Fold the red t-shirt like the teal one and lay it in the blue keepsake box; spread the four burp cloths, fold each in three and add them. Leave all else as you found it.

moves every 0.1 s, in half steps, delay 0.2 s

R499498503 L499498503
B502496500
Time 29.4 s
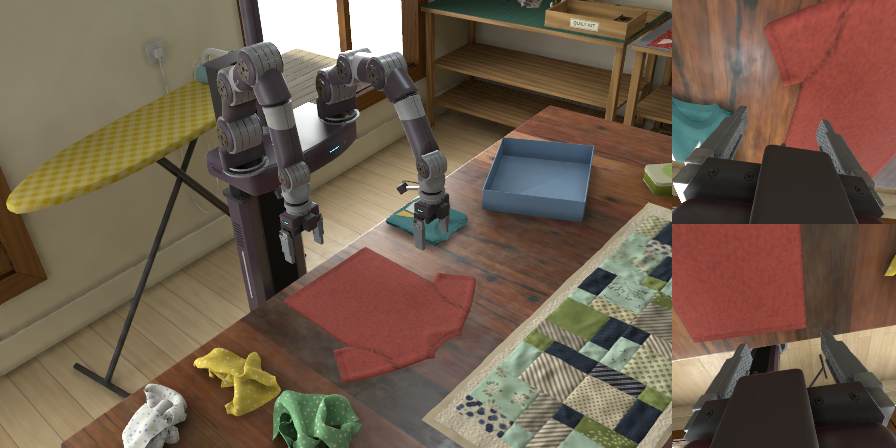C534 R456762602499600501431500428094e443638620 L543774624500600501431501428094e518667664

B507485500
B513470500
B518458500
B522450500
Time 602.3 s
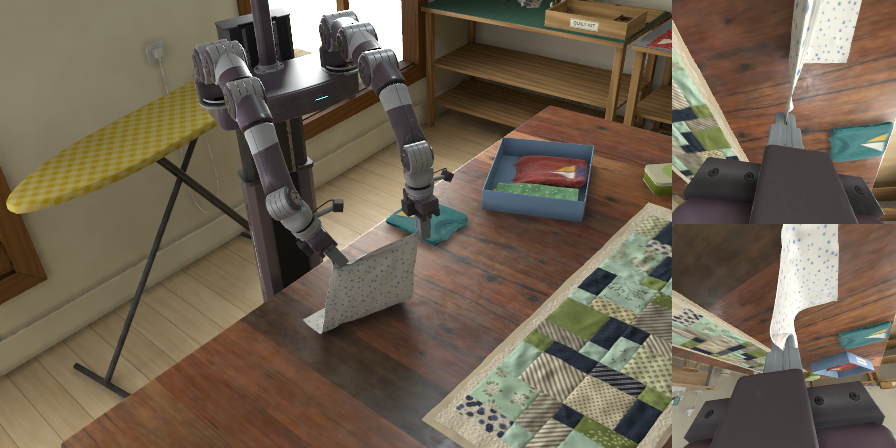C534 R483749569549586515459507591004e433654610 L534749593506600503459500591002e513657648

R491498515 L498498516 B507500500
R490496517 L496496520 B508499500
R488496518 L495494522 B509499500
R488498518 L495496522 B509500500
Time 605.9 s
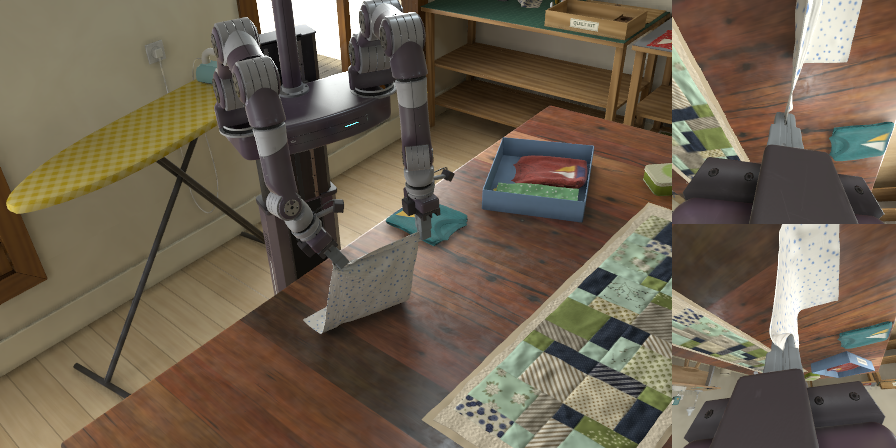C534 R483749569549586515459507591004e446633580 L535749592506600503459500591002e525626613

R494498511 L498498514 B505500500
R494498507 L499496512 B504500500
R494498507
L501498506
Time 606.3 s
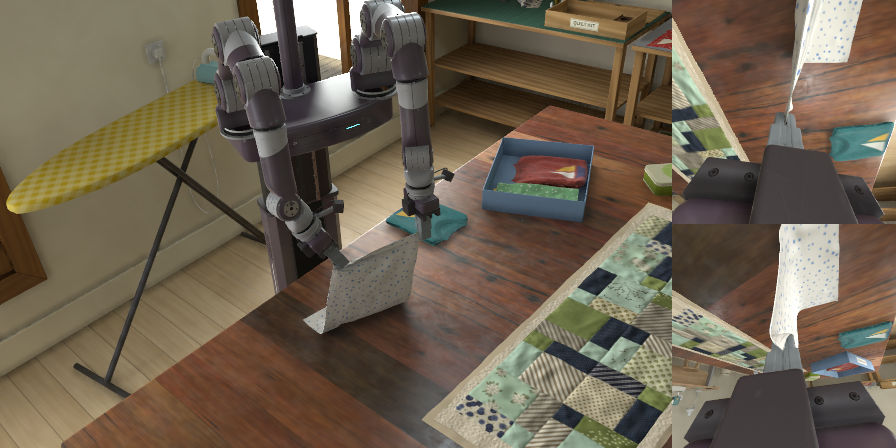C534 R483749569549586515459507591004e447632579 L535749592506600503459500591002e526626611

hold
hold
hold
hold
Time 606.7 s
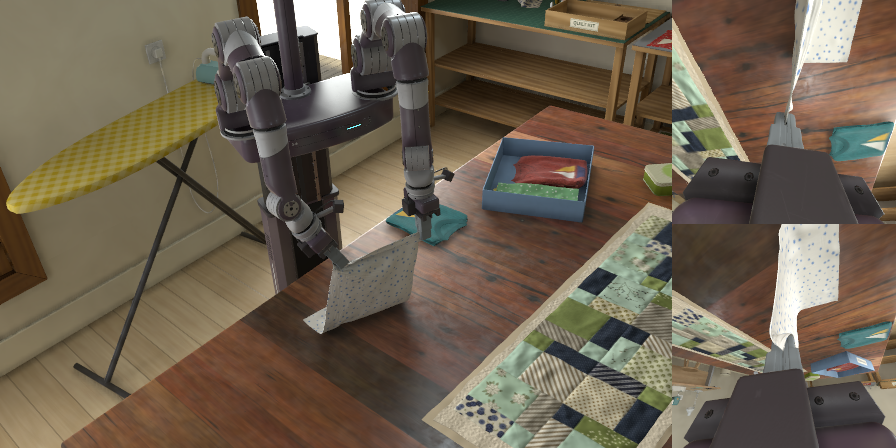C534 R483749569549586515459507591004e447632579 L535749593506600503459500591002e526625611

hold
R499498503500500500500 L499498503
hold
hold
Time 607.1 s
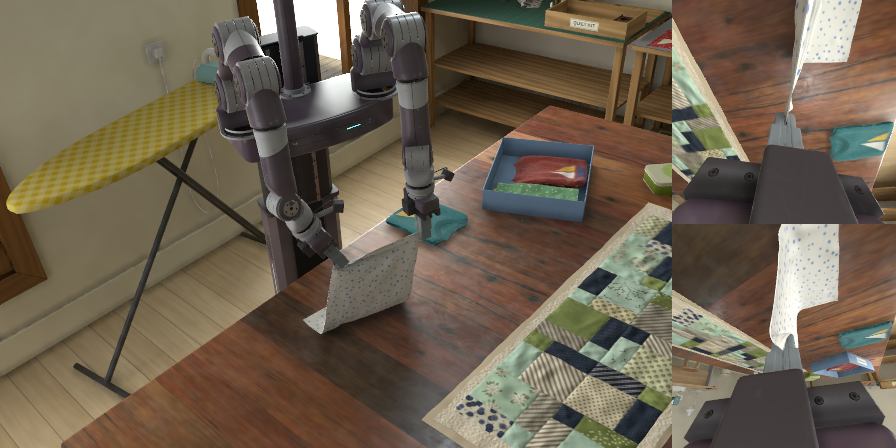C534 R483749569549586515459507591004e447632579 L534749593506600503459500591002e526626611

Re499500503 L502496504e501502506
Re499502507 Le500502509
R499496503e497502508 Le500502509
Re498500505 L501496502e499502507
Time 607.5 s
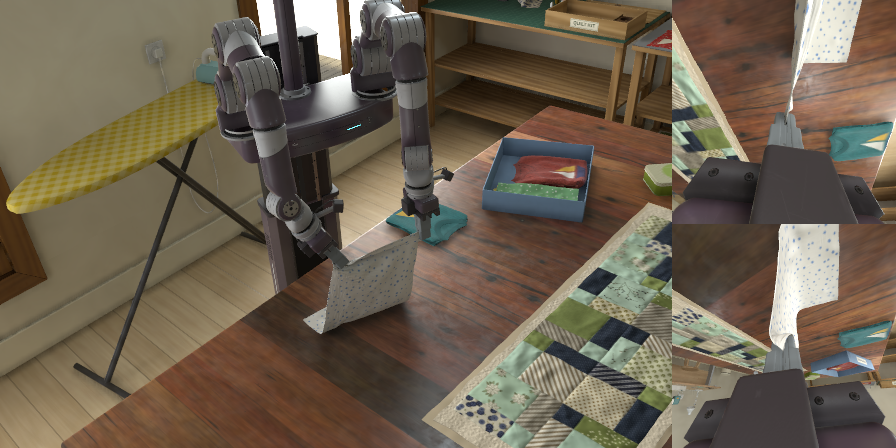C534 R483749569549586515460507591004e447633579 L534749593506600503459500591002e526626612

Re500500504 Le501502506
Re499500503 Le500502504
Re501500502 Le502502504
Re500500500 Le502500504
